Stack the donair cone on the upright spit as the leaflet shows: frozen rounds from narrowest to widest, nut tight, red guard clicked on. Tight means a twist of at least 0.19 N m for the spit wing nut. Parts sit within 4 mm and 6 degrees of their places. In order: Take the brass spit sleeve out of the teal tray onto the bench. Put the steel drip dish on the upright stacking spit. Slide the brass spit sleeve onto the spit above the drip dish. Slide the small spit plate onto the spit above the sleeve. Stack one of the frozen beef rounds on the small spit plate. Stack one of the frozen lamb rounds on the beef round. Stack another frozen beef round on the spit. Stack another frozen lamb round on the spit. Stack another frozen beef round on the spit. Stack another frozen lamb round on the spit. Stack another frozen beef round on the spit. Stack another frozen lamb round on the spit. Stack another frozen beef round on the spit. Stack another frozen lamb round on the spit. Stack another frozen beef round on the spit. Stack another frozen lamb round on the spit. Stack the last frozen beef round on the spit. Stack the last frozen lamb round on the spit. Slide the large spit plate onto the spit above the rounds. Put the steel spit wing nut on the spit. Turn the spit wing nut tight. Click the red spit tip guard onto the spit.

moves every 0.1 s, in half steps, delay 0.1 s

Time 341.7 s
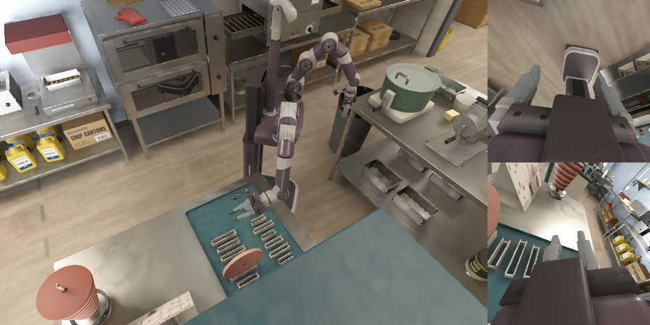C548 R495791425411524462456441567030e552725488 L661796622499600500475500403094e617687634

R561520449477504473500
R562520451477504473500
R562520453477504473500
R562522453478506473500
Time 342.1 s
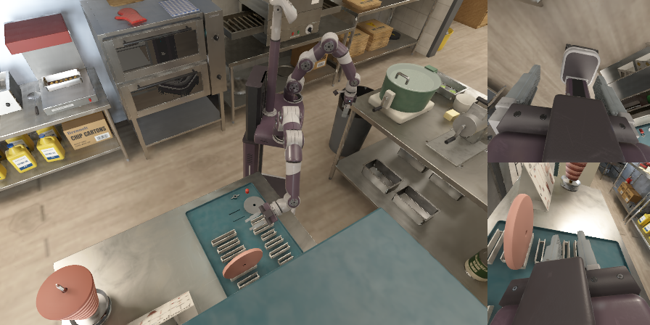C548 R509796413415534460449464578030e559729484 L662796622499600500475500403094e617687634

R563522455478506473500
R563520457478506473500
R561520455480506472500
R551522456481506474500
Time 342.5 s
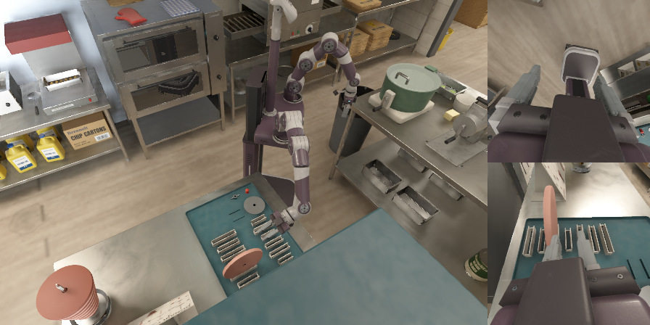C548 R523801403421545459449488585030e565735480 L662796622499600500475500403094e617687634

R513526464487504483500
R478526473
R474516486500500498500
hold
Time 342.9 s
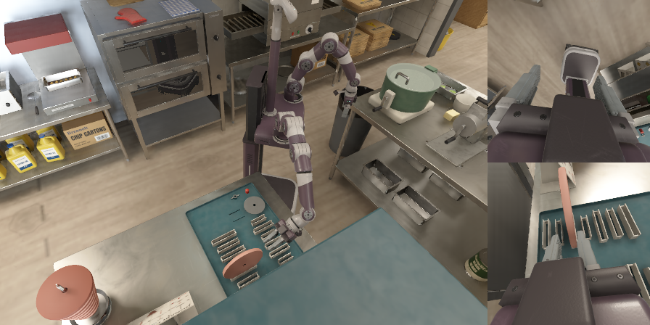C548 R526807395424550458451499587030e565741478 L662796622499600500475500403094e617687634

hold
hold
hold
hold
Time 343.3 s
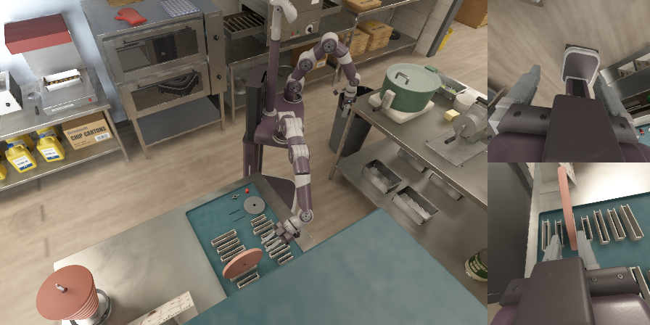C548 R525807394425550457451499587030e564742477 L662796622499600500476500403094e617687634

R495498503
R495498503
hold
hold
